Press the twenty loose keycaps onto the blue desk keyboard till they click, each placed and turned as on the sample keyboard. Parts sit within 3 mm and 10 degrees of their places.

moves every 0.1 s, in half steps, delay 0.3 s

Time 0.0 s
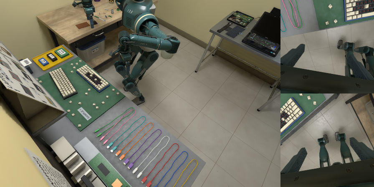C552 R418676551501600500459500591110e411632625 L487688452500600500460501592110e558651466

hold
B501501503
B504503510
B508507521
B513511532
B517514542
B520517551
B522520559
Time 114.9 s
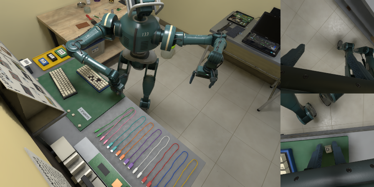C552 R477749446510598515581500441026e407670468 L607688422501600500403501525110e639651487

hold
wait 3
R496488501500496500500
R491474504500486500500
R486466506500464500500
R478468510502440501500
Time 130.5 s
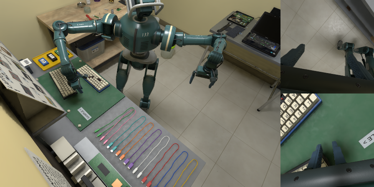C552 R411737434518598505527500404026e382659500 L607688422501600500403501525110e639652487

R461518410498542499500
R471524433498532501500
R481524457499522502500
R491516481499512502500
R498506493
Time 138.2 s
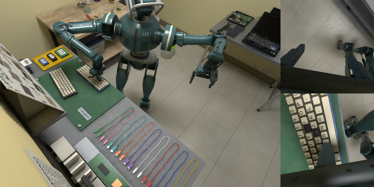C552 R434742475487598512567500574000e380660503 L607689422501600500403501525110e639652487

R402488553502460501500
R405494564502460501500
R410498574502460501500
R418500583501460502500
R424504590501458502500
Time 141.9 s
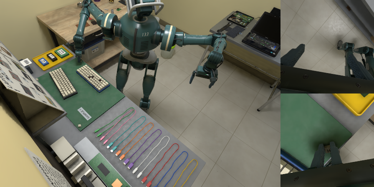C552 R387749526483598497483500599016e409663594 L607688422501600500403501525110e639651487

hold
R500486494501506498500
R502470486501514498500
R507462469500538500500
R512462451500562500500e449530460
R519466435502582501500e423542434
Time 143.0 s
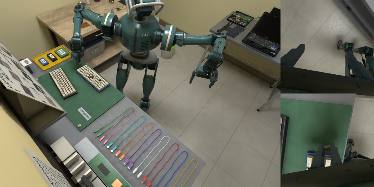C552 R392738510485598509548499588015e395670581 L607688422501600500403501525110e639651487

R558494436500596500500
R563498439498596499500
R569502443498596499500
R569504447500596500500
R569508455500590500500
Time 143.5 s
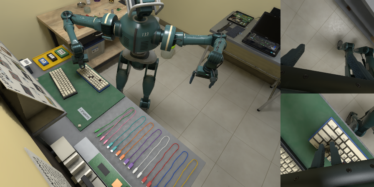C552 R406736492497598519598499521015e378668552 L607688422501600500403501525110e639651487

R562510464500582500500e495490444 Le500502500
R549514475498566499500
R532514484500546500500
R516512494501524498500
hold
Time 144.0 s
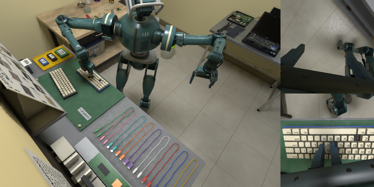C552 R423737480510598516583500445015e375666533 L607688422501600500403501525110e639652487

R500500500500502500500
hold
hold
R499510502498500501500
R499516502
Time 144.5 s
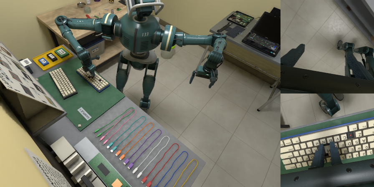C552 R426739479513598514574500432015e375666530 L607688422501600500403501525110e639652487

R499516502
R499510498
R499506498
R500504500500500500510
R499502502500500500507
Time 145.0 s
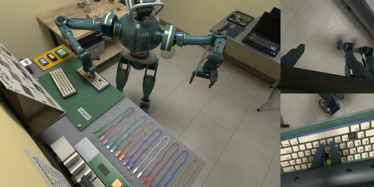C552 R426742479513598513573500432015e375666530 L607688422501600500403501525110e639652487

hold
R500500500
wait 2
R500494500
R502488501502500501478
hold
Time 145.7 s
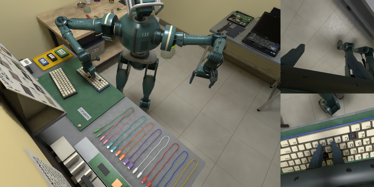C552 R426742479513598513573499432022e375666529 L607688422501600500403501525110e639652487

R500496500500500500500
R500500500
hold
R500508500
R500514500
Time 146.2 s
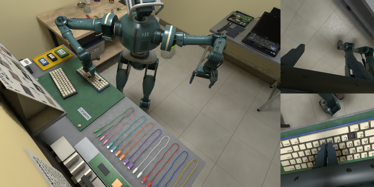C552 R426741479512598514573500432000e375666529 L607688422501600500403501525110e639652487

R500518500
R500520500
hold
hold
hold
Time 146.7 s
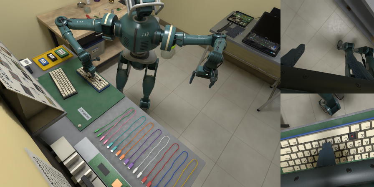C552 R426742479512598513573500432000e375666529 L607688422501600500403501525110e639652487

hold
R488498499500496500500
R471478498500488500526
R441468495500468500500
R415468492500446500500
R391478489500432500500
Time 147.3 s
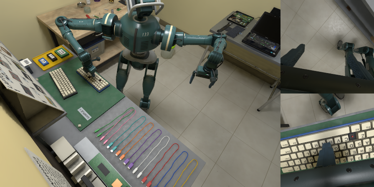C552 R426743479512598513574500432000e375667529 L607688422500600500403501525110e639652487

R379484488500424500500
R372490490500420500500
R372494488500418500500
R370498488501418502500
R370498488501418502500
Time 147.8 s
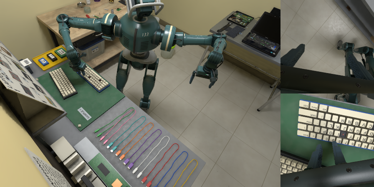C552 R406736477506598517595500468026e376666537 L607688422501600500403501525110e639652487

R372500488499418502500
R372504488499418502500
R370506488499418502500
R370508488499418502500e497494482
R373510486499418502500e498492472
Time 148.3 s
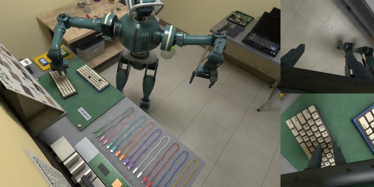C552 R372735474494598517592499539026e376666539 L607688422501600500403501525110e639652487

R375514487499418502500e498494462 Le500502500
R381520488499422502500
R391520487499430502500
R420524489499446502500
R448526491499460502500
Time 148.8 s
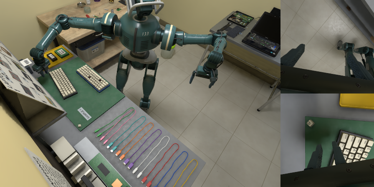C552 R336738471485599507535499593026e375665533 L607688422501600500403501525110e639651487

R474518495499478504500
hold
hold
R498500499500500500500
hold
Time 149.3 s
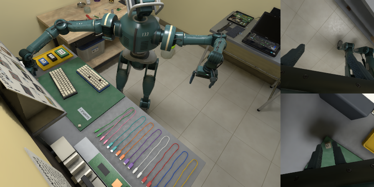C552 R317743469483598499493499600026e376668522 L607688422501600500403501525110e639651487

R501500498
R502502499
R500512500500498500500
R500524500501496498500
R500526500
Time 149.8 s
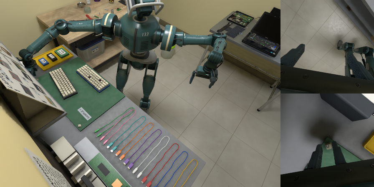C552 R317743468482598499492500600026e376668522 L607688422501600500403501525110e639651487

R500522500
R500516500
R500510500
R500504500
hold
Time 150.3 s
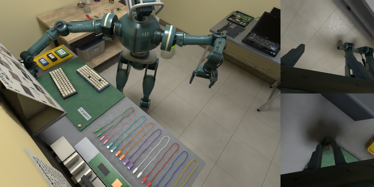C552 R317748469483599499491499600026e376670520 L607688422501600500403501525110e639651487

R500500500500500500487
hold
hold
R500500500500500500495
hold
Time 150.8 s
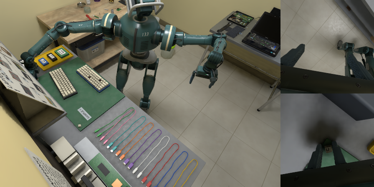C552 R317749468483599499491500600022e376670520 L607688422501600500403501525110e639651487

hold
hold
hold
R508486500500498500500
R518470501500496500500
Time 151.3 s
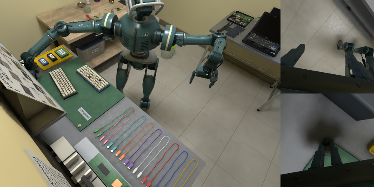C552 R317749468483599499491500600015e376670520 L607688422501600500403501525110e639651487

R543458504500490500500
R569456505500484500500
R594460506500480500500
R610466507501478498500
R617474507501476498500
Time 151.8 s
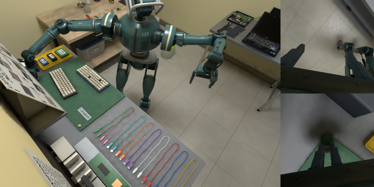C552 R321744469483599498487499599015e375668526 L607688422501600500403501525110e639651487

R619482507501476498500
R621486506501476498500
R621490506501476498500
R621494508501474498500
R621498508501474498500e507506519
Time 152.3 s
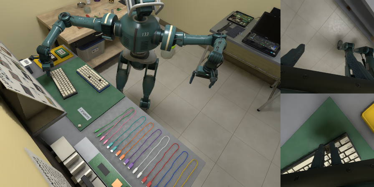C552 R349736471483598494467500594015e377667545 L607688422501600500403501525110e639651487

R621500508501476498500e504506507
R623502506501476498500e500502494
R623504506500476500500e495498480
R621510508500476500500
R612514507501478498500
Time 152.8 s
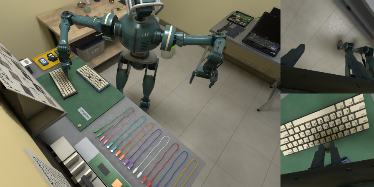C552 R380734473485598491447500585015e378668551 L607688422501600500403501525110e639652487

R600518506501478498500
R576522503501482498500
R549524502501488498500
R524516503
hold
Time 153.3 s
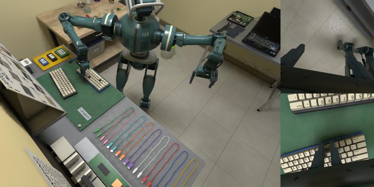C552 R410736475487598488431500572015e376668543 L607688422501600500403501525110e639652487

R500500500
hold
hold
hold
R499506498
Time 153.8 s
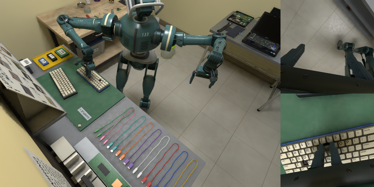C552 R417740475489599487427500568015e376668538 L607688422501600500403501525110e639652487

R497514495499498502500
R499514498e498496487
R500510500
R500504500
R499504502501500498510
R500502500500500500507
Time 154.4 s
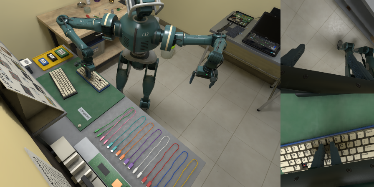C552 R417742475488598487426500568015e375668536 L607688422501600500403501525110e639652487

hold
hold
hold
hold
R500494500502500499500
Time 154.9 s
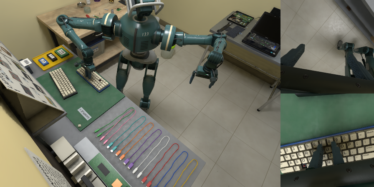C552 R417742475488598487426500568022e375667536 L607688422501600500403501525110e639651487

R500490500502500499478
R500492500
hold
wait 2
R500506500
R500514500
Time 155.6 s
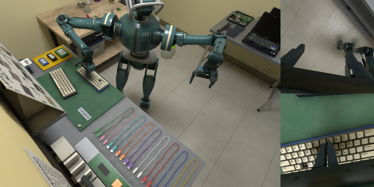C552 R417741475488599488426499568000e375667536 L607688422501600500403501525110e639651487

R500518500
R499518502
R499520502
hold
hold
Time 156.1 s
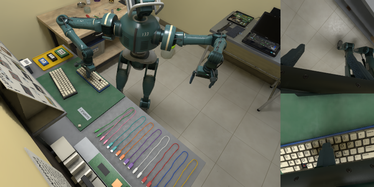C552 R417742475488599488426500568000e375667535 L607688422501600500403501525110e639651487

R499494502
R499468502500500500526
R501438498
R502422501
R500432500
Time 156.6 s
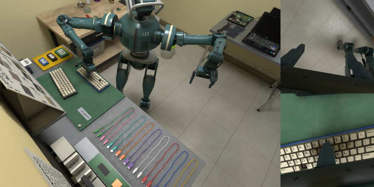C552 R417742475488599488426499568000e375667536 L607689422501600500403501525110e639651487

R498452499
R500474500
hold
hold
hold
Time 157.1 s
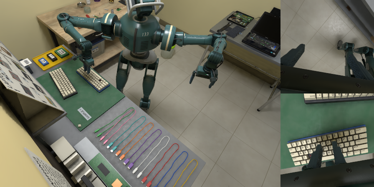C552 R417728475488598487426500567026e376666540 L607688422501600500403501525110e639651487

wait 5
B501501500
B504506502
B508512504
B512519507
B515524508
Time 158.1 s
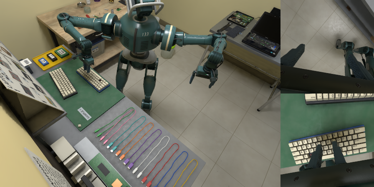C552 R417726475488598487426500567026e376666539 L607688422501600500403501525110e639651487

R501500498 B518529510
B521533511
B522536512
B523536513
B523536513
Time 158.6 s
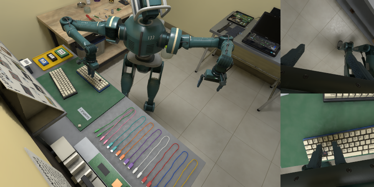C552 R428726462488598487424500565026e384666527 L619688414501600500402501522110e648651481

B522535512
B520533511
B518529510
B516524508
B512518506
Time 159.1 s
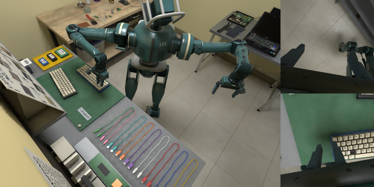C552 R445726444489598487422499562026e400665506 L638688404501600500402501518110e666651472

B508512504
hold
hold
hold
hold
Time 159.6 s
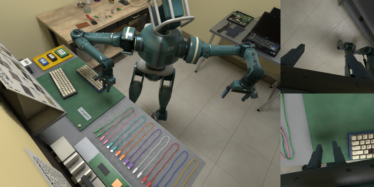C552 R458725432489598486420499560026e410665492 L652688397500600500401500515110e677651466

hold
hold
hold
R496502493500512500500
R490504485500528500500
